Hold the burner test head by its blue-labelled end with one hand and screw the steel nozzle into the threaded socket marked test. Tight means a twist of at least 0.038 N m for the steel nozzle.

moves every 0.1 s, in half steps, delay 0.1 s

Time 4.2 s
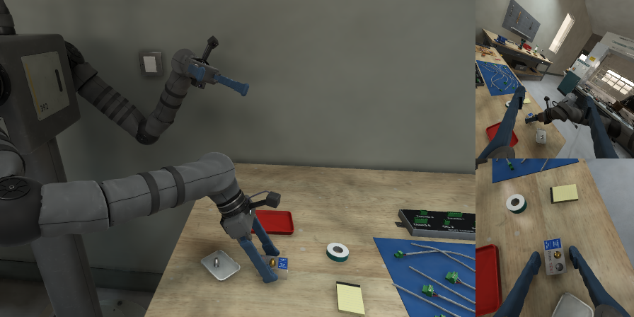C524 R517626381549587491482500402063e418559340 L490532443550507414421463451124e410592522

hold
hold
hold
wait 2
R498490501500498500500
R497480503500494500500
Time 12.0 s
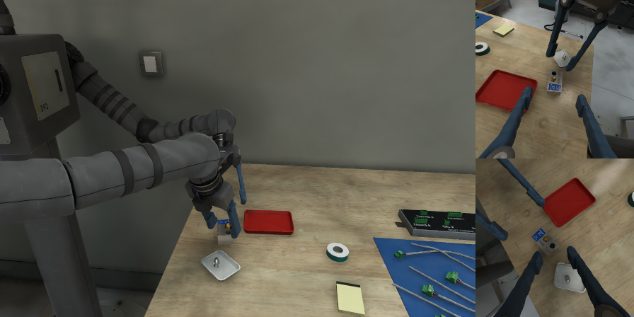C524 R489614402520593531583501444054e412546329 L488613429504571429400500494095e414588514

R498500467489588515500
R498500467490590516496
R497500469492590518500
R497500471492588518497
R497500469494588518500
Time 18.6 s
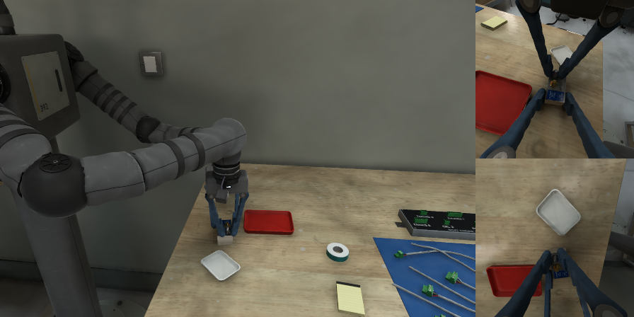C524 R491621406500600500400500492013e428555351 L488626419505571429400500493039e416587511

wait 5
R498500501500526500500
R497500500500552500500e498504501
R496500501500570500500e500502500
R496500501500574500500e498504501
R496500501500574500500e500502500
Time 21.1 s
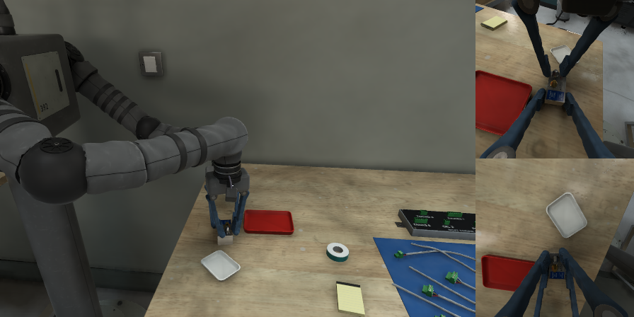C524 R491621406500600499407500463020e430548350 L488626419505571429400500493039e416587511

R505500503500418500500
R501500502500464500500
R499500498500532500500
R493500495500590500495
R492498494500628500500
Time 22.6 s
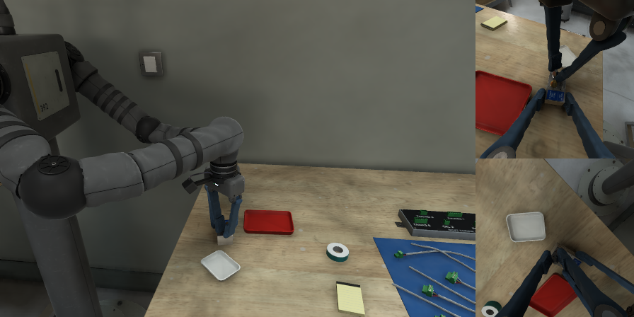C524 R489621406500600499425501567013e428555350 L488626419505571429400500493039e416587511

R510500497501362502500
R510500499500360500500
R510500502500358500500
R510500505500358500500
R510500505501366502492
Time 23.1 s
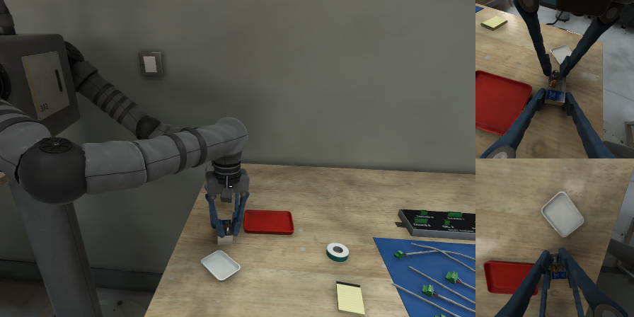C524 R491621406500600499404500471018e430547350 L488626419505571430400500493039e416587511

R507500505500404500500
R504500502500456500500
R496500498500530500500
R493500495500590500495
R490500495500628500500e486534493
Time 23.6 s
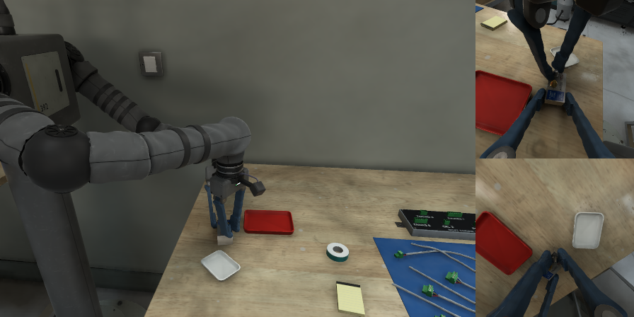C524 R492621406500600499435499424013e432544351 L488626419505571430400500493039e416587511

R489500496500640500500
R489500499500642500500
R490500501500642500500
R490500503500642500500
R491498505500634500510
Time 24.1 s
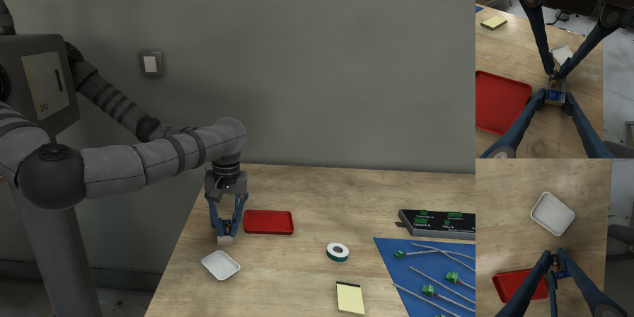C524 R490621406500600499401500516013e429551350 L488626419505571430400500493039e416587512

R493498504500596500505
R497500503500544500500
R503500497500468500500
R506502495500408500500
R509500495500372500500
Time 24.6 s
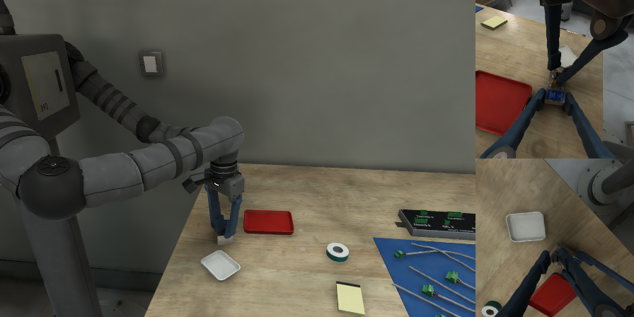C524 R489621406500600499426500567018e428555350 L488626419505571430400500493039e416587511

R510500497501362502500
R511500501501360502500
R510500502501358502500
R510500505500358500500
R510498505500366500492
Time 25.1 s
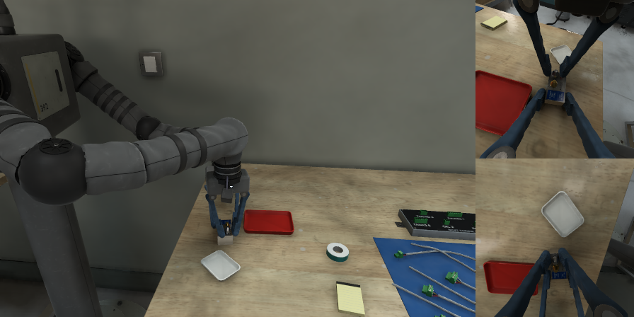C524 R491621406500600500404500471018e430548350 L488626419505571430400500493039e416587511

R507498505500404500500
R503500503500456500500
R497500497500530500500
R493500495500590500500
R492500494500628500495
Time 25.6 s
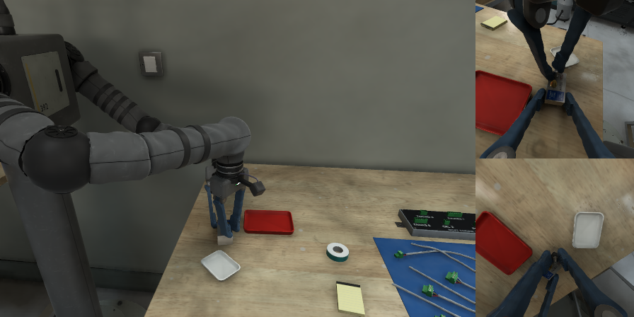C524 R492621406500600499435499424014e431544351 L488626419505571430400500493039e416587511

R490500495500640500500
R490500498500642500500
R490500501500642500500
R490502503500642500500
R491502505500634500510e488540505
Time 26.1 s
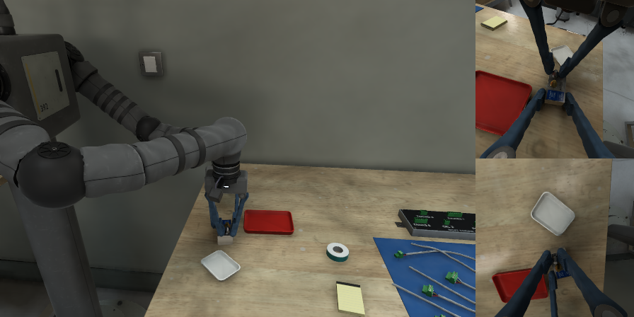C524 R490621406500600500401500516013e429550350 L488626419505571430400500493039e416587511

R493502504500596500505
R497502503500552500500
hold
hold
hold
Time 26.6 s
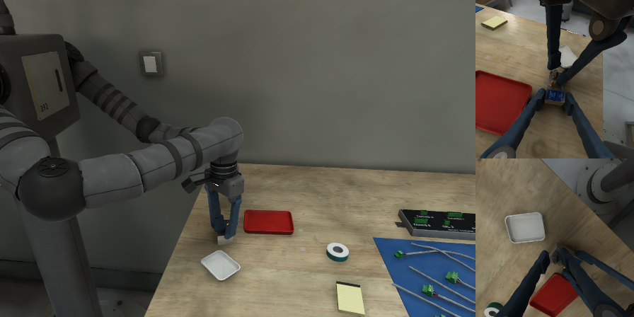C524 R489621406500600500431500573023e427556350 L488626419505571430400500493039e416587511

hold
hold
hold
R503500497500450500500
R506500495500402500500
R509500495500368500500
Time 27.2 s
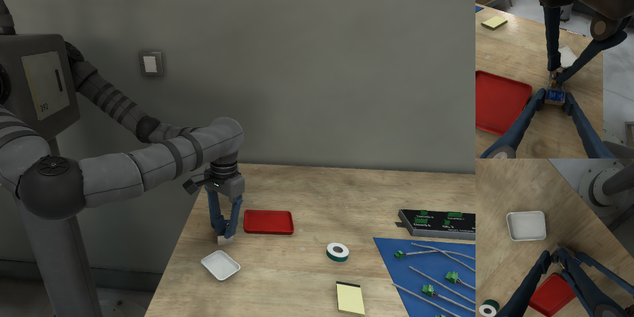C524 R489621406500600500421500561018e427555350 L488626419505571430400500493039e416587511

R510500497500360500500
R511500501500358500500
R510500502498358501500
R510498505500358503500
R508498506501366502492
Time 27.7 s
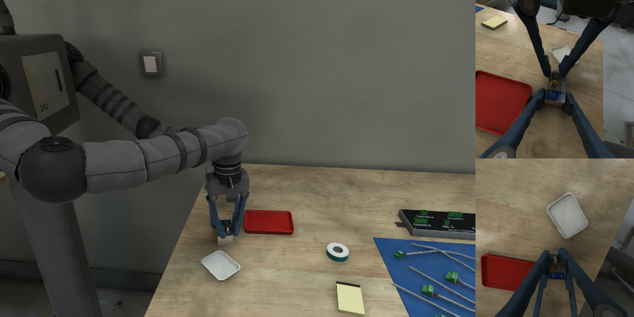C524 R491621406500600499408500460018e430548350 L488626419505571430400500493039e416587511

R507498505501404502500
R503500503500458500500
R499500498500532500500
R495500494499590498500
R492500494500628497495
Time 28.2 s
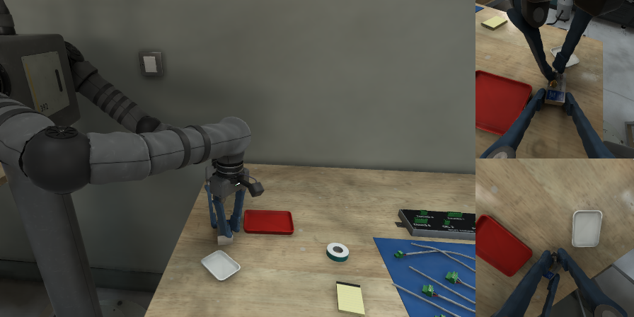C524 R492621406500600499430499429013e432544351 L488626419505571430400500493039e416587511

R490500495499640498500
R489500496500642500500
R489500499500642500500
R490500503500642500500
R491500505500634500510
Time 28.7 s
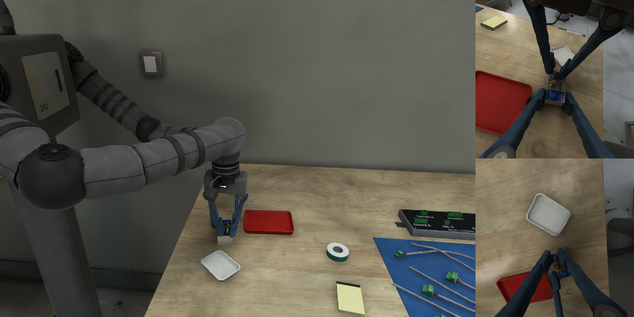C524 R490621406500600499404500527013e429550350 L488626419505571430400500493039e416587511

R494500505500596500505
R497500503500542500500
R502500499501468502500
R506500495501408502500
R509500495501372502500
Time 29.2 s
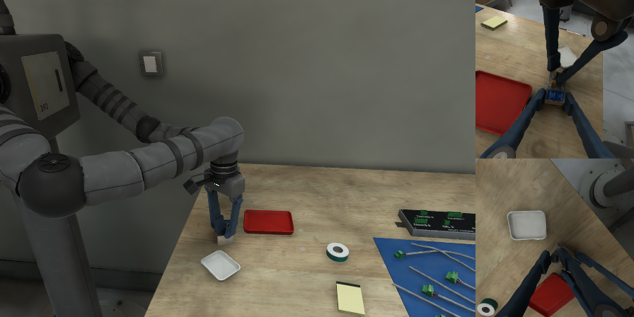C524 R489621406500600499420500561018e428554350 L488626419505571430400500493039e416587511

R510500497500362500500
R511500501500360500500
R511500501500358500500
R510500505501358502500
R510500505501366502492
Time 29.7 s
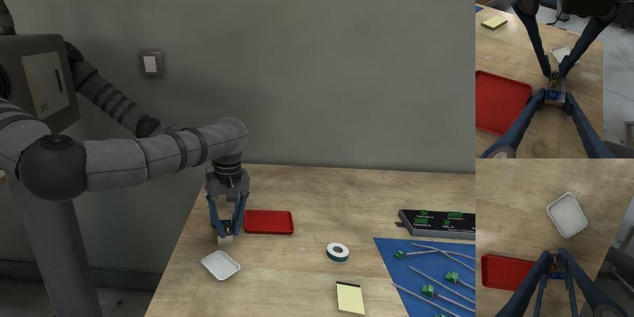C524 R492621406500600499408500460018e430547350 L488626419505571430400500493039e416587511

R507500505500404500500
R503500503500456500500
R497500497500530500500
R495500494500590500500e489526493
R492500494500628500495
